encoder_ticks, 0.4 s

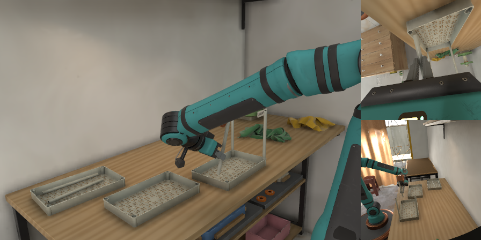R joints 4 -14 131 -51 85 120, 410 -197 127, -26 -76 -60, 95 -32 0, 11. Base. Camera -16 685 518, 53 -81 -26, -84 -54 -4
2092,1885,3539,1468,3019,3413,11,0,0,2048

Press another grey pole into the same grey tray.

2113,1891,3563,1449,2993,3426,0,0,0,2048
